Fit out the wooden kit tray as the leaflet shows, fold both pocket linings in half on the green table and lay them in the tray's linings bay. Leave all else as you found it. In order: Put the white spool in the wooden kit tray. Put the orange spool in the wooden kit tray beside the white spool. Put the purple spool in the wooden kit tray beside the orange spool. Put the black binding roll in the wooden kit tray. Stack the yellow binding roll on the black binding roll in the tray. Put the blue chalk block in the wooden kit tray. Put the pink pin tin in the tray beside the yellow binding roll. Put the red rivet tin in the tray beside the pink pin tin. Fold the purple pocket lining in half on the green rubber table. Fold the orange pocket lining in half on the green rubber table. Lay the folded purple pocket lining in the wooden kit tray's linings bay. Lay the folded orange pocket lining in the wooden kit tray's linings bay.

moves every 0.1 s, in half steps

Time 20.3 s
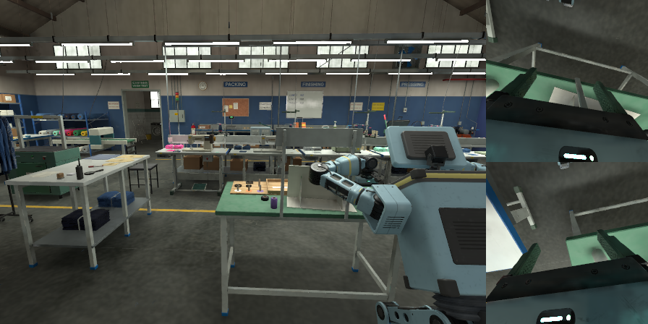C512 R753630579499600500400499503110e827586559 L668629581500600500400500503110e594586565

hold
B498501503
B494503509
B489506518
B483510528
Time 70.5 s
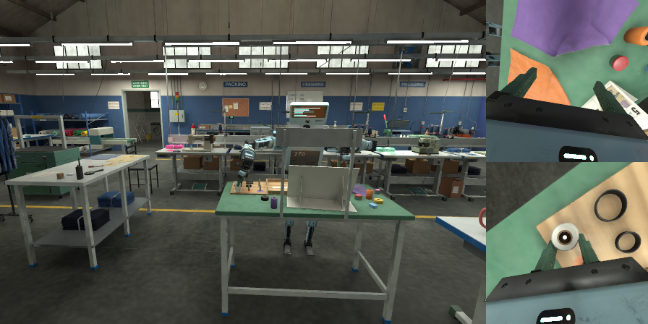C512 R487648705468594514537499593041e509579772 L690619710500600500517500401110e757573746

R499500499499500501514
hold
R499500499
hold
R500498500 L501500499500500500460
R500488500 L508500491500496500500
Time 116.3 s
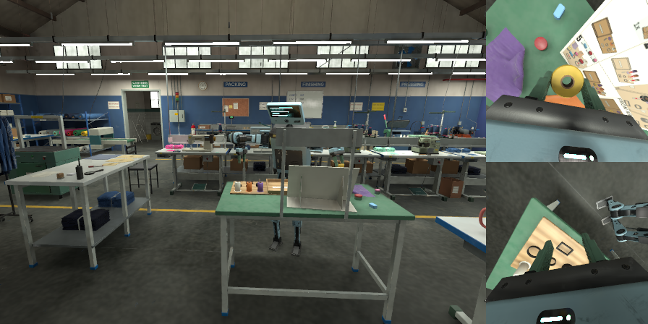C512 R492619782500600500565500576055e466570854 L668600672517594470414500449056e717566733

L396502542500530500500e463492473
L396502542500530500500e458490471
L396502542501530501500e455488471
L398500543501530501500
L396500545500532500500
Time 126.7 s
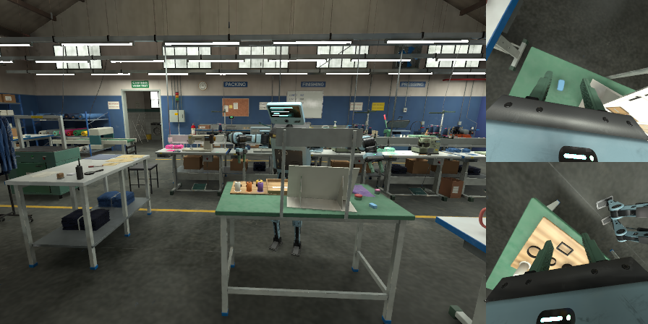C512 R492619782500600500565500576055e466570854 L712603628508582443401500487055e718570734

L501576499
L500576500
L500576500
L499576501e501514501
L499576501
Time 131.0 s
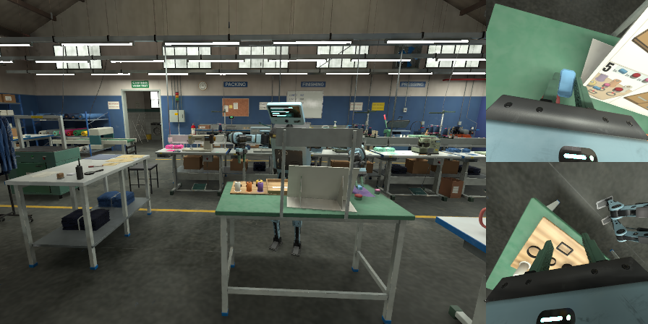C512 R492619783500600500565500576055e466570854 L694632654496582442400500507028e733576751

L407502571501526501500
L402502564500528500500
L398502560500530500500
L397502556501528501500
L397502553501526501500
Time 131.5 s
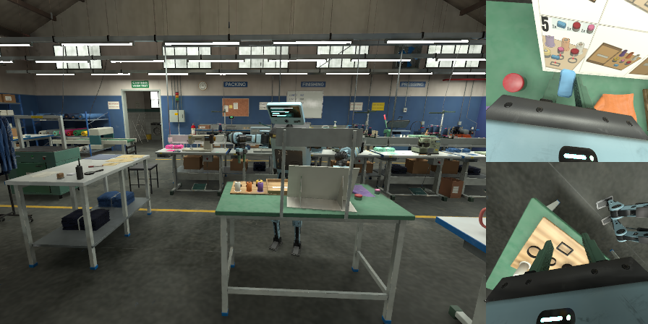C512 R492619783500600500565500576055e466570854 L668632671482582445405500532028e734576752

L398500552500526500500
L395500552500526500500e475504465
L395500552501524501500e471502461
L396498550500524500500e468502458
L398502552500524500500
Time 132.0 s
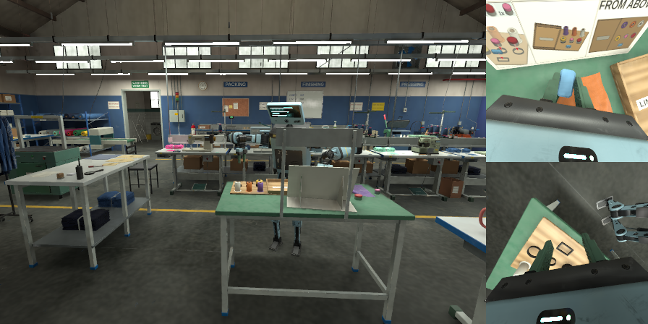C512 R492619782500600500565500576055e466570854 L640632685470582451415501553028e727577743

L397500553500524500500
L397500553501524501500
L398500552501524501500
L396500550500524500500
L398500552500524500500
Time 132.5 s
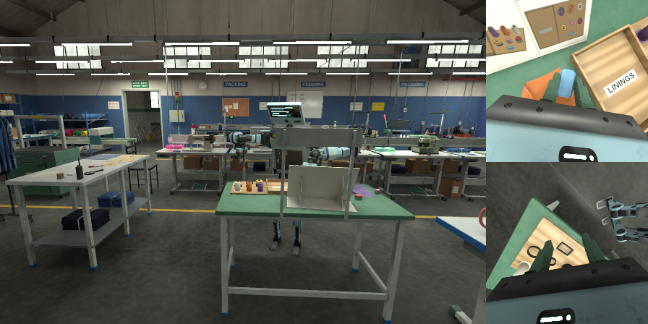C512 R492619782500600500565500576055e466570854 L612632699460582459429500571028e712581730

L397500553500524500500e421506452
L397498553500524500500
L398498552500524500500
L399500553501524501500
L399500553501524501500
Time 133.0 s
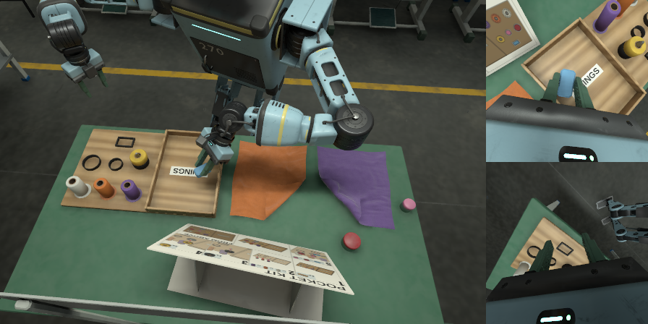C558 R378688441500600500567500574055e354639513 L467702370451582471450500586028e572653371

L398500556499524501500
L398498556499524501500
L401498556500524500500
L401498556500524500500e402496498
L402500558500524500500
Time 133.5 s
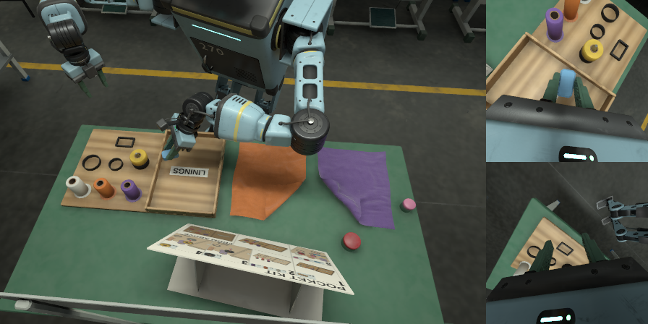C558 R378688441500600500567500574055e354639513 L443702383446582482468500595028e545654369

L401500556500524500500
L401498556500524503500
L401498556500524503500
L404500556500524500500
L404502556500524500500
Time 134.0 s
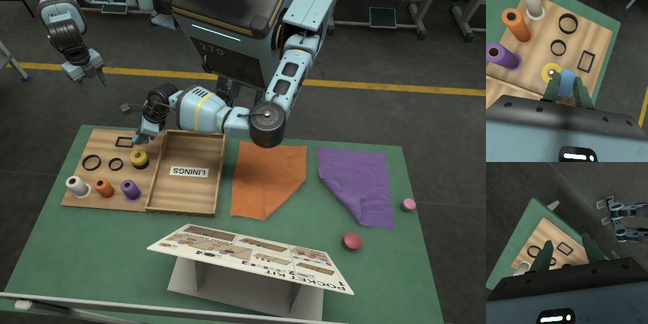C558 R378688441500600500567500574055e354640513 L416702398443582495490500600028e519654375

L405506555499524501500
L415522550499524501500
L430538542500520500500
L451554528500512500500
L470562516
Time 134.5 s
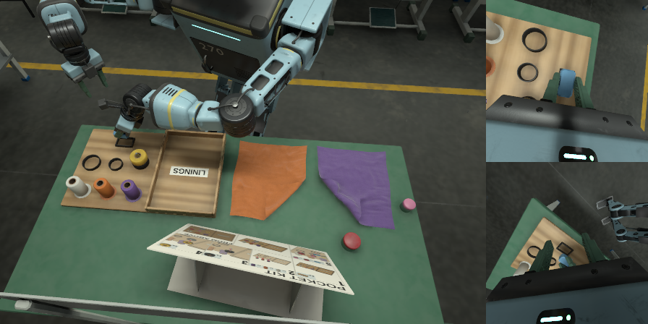C558 R378688441500600500567500574055e354640513 L395710411443582505510500600028e499659387

L488552505
L497536500
L501520499
hold
hold
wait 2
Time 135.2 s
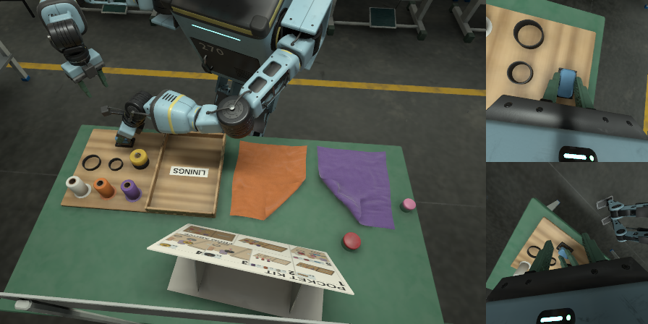C558 R378688441500600500567500574055e354640513 L393719411443582505510500600028e498664389

L500504503501498501500
L499510504501496501500
L499516501500496500500
L500516500
L500516500
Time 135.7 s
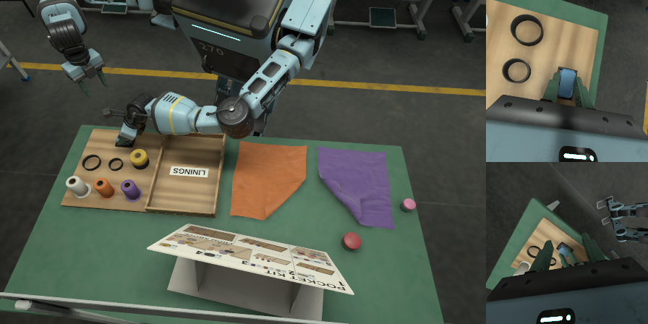C558 R378688441500600500567500574055e354640513 L393722412443582504507500600028e498666390

L500514500
hold
hold
hold
L500502500500500500513
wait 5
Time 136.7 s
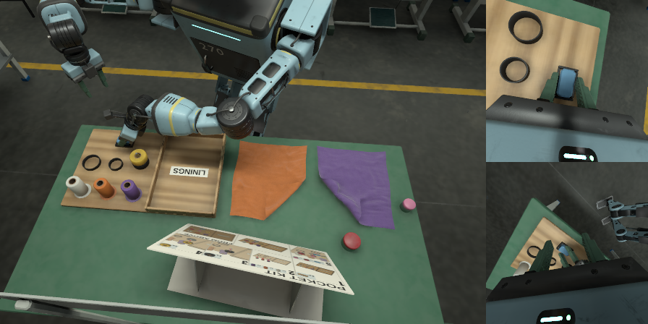C558 R378688441500600500567500574055e354640513 L393723412443582504507500600040e497667390

hold
hold
L500492500
L500480500
L500458500
L500434500
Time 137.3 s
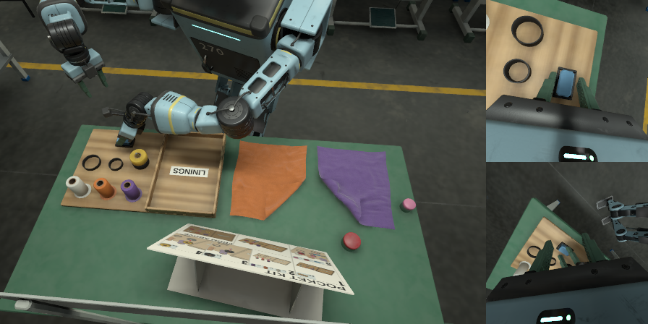C558 R378688441500600500567500574055e354640513 L393719412443582504507500600041e498664389

L504414496e505448483
L515404489e514440475
L533408478501492499522
L553428465504480493500
L571450451505470491500
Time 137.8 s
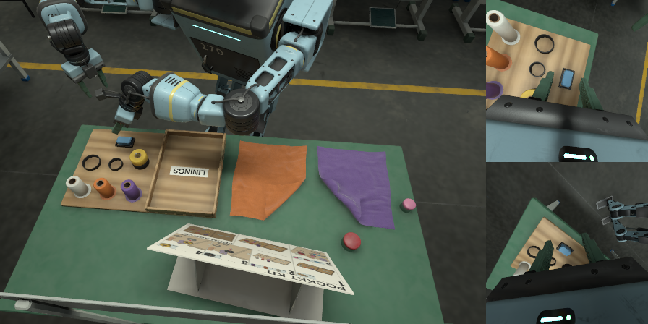C558 R378688441500600500567500574055e354640513 L400696407444583501500499600057e503651382

L583476443505464491500
L590492439507464490500
L594500437505466488500
L596502435505464488500
L594504437504464490500e574486475
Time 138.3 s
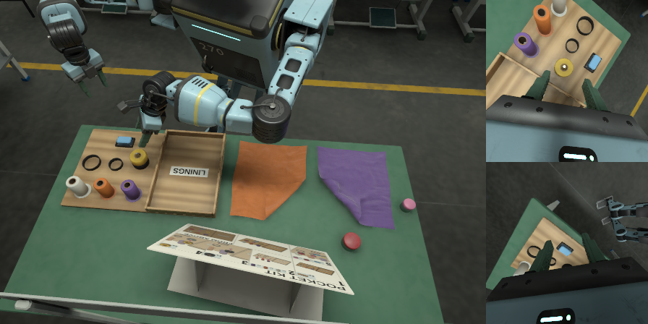C558 R378688441500600500567500574055e354640513 L424692391453588488467496594063e522647373

L593504438504466490500e574486478
L595504440505466488500e576490482
L597504440507464490500e574494486
L596498438505464491500e573490490
L596504438505466488500e572494495
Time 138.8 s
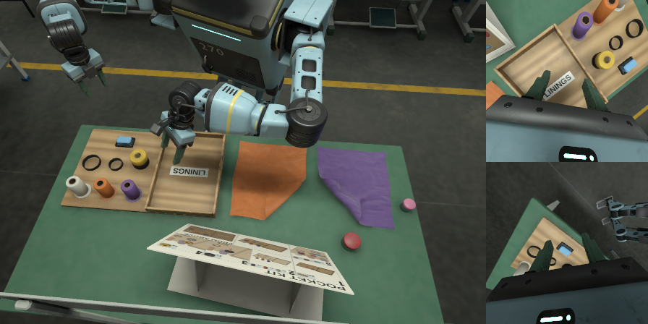C558 R378689441500600500567500574055e354640513 L450693375467592479438496578063e542644368

L596502438505466488500e569492498
L595502440504466490500
L596504441504466490500
L593498441507466493500
L595500443510464495500
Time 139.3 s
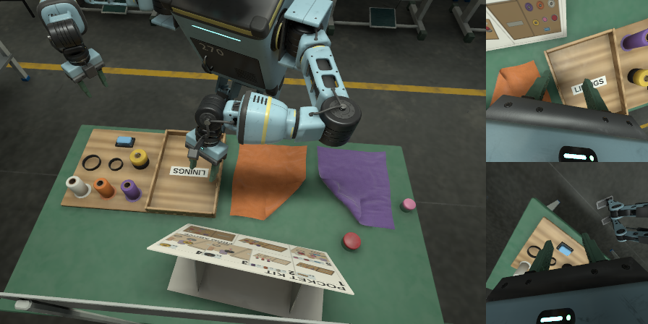C558 R378688441500600500567500574055e354640513 L476693358482595475416499554063e562643368

L593502441510464498500
L593502441510466498500e567496518
L593500441510466498500e561494519
L593500444511466499500e559496521
L593502444511466499500
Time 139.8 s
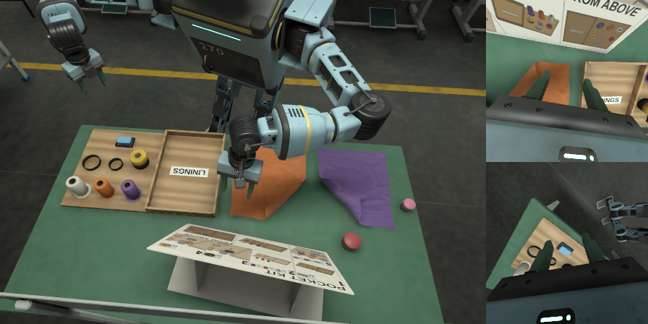C558 R378688441500600500567500574055e354640513 L501693343491598481403496524063e580643373

L595502443510466498500
L593500444510464498500
L592500446510464498500
L592500443510466498500
L593500441511466499500e521494513
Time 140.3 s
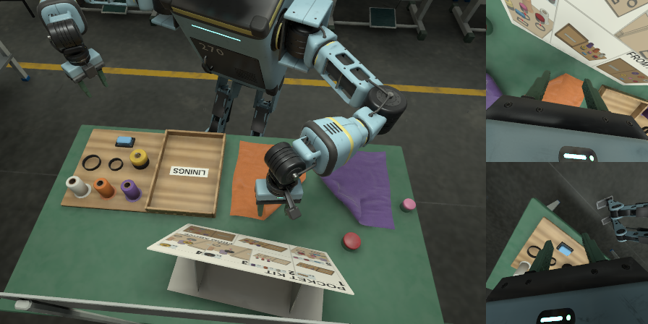C558 R378688441500600500567500574055e354640513 L527693328497599488400496491063e590644378

L593500444510466501500e516492509
L593500444508464500500e510496507
L589504449510466498500e500502500
L580498450508470500500e493498496
L562502461507476498500e488498492
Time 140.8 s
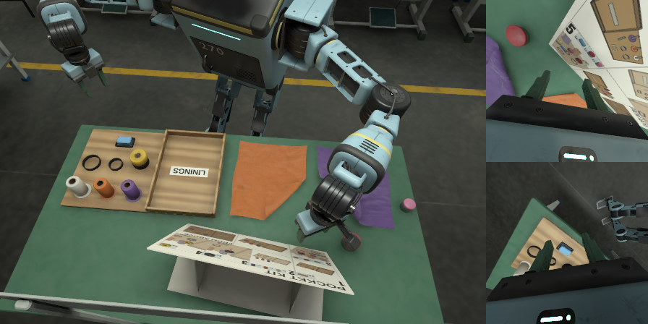C558 R378688441500600500567500574055e354639513 L551694313499600498408498460063e592643379

L543500474504484498500
L523498486501492499500
hold
hold
hold
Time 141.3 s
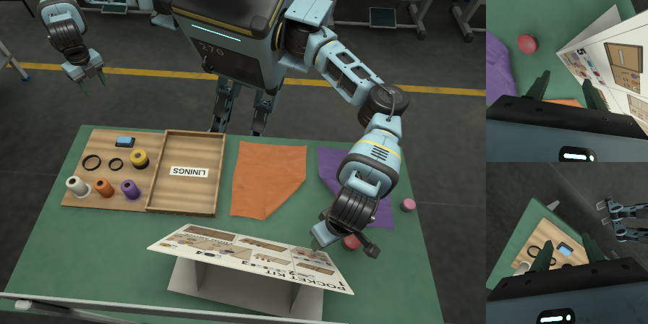C558 R378688441500600500567500574055e354640513 L557693309499600500412499453063e590643378

B501500503
B503500514
B505501529
B507502544
B509503555
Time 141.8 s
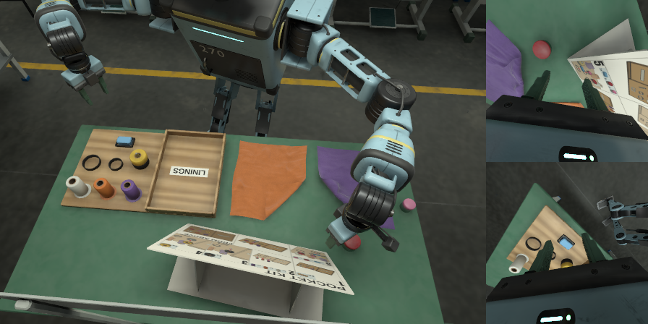C558 R381688430500600500561500579055e352640500 L570693313500600500416500446063e599643384

B510503564
B511503570
B512503572
B511503571
B510503566
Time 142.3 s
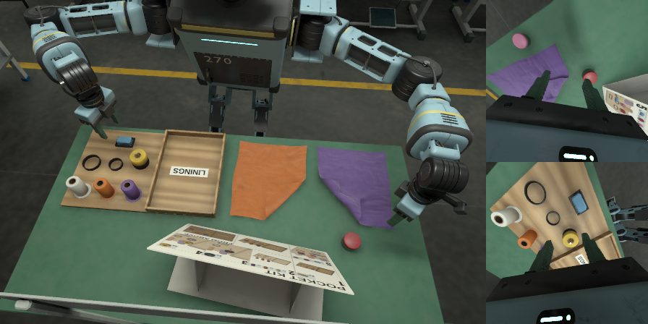C558 R401688395500600500538500592055e354640456 L613693330500600500432500427063e622643407

B509503558
B508502547
B506501534
B503501519
hold
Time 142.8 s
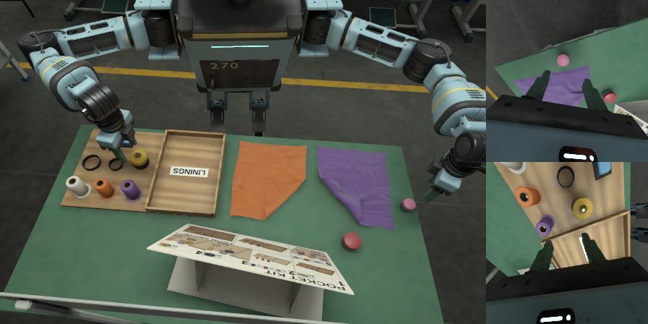C558 R416688377500600500524500597055e361640429 L636694346500600500444499417063e634643423

hold
hold
hold
hold
hold
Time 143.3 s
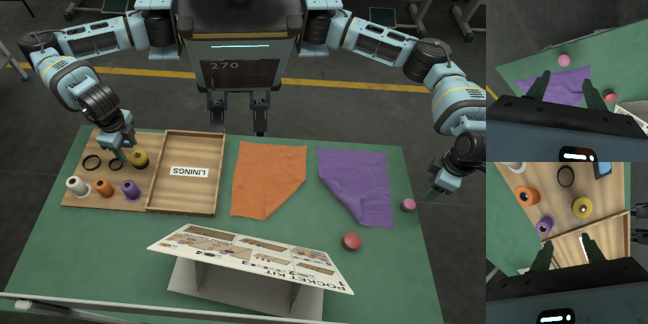C558 R417688377500600500523500597055e361640430 L637694347500600500444500417063e634643423

hold
L500500500500492500500
L500500500500484500500
L501502501500470500500
L500506503500456500500
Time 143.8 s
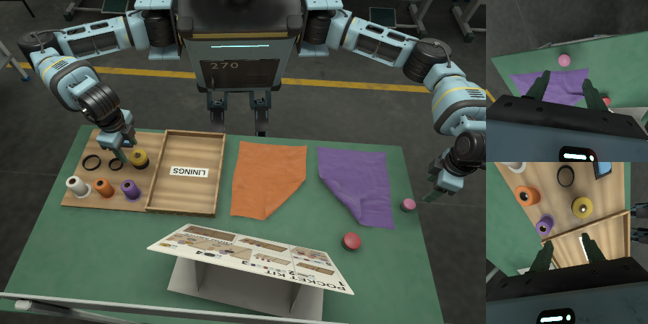C558 R417688377500600500523500597055e361640430 L637694347500600500459500409063e634643423

L500510503500448500500
L500514500500450500500
L500516500500462500500
L500518500500476500500
L501534501500488500500
